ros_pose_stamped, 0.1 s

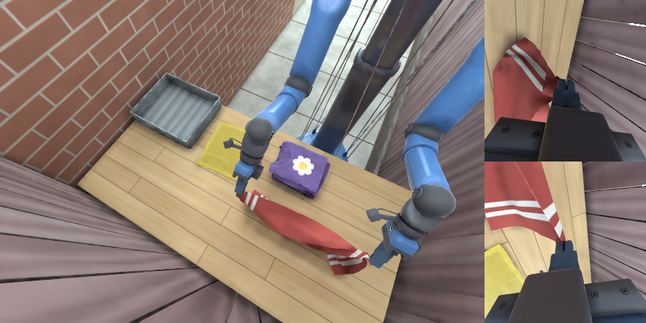R 648 -220 262, 55 1 -84, 84 1 55, 2. L 645 216 287, 63 0 -77, 77 1 63, 2. Base. Camera 828 -82 977, -34 -23 -91, -50 86 -3
right_pose: {position: {x: 0.6484, y: -0.2196, z: 0.2620}, orientation: {x: 0.673, y: 0.682, z: 0.205, w: 0.201}}
right_gripper: {position: 0.0020}
left_pose: {position: {x: 0.6454, y: 0.2157, z: 0.2871}, orientation: {x: 0.663, y: 0.669, z: 0.238, w: 0.239}}
left_gripper: {position: 0.0017}
base: {forward: 0.0000, left: 0.0000, turn_left: 0.000}

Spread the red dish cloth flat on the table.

right_pose: {position: {x: 0.6380, y: -0.2201, z: 0.2781}, orientation: {x: 0.671, y: 0.680, z: 0.211, w: 0.207}}
right_gripper: {position: 0.0053}
left_pose: {position: {x: 0.6318, y: 0.2156, z: 0.3016}, orientation: {x: 0.661, y: 0.667, z: 0.244, w: 0.244}}
left_gripper: {position: 0.0035}
base: {forward: 0.0000, left: 0.0002, turn_left: 0.000}
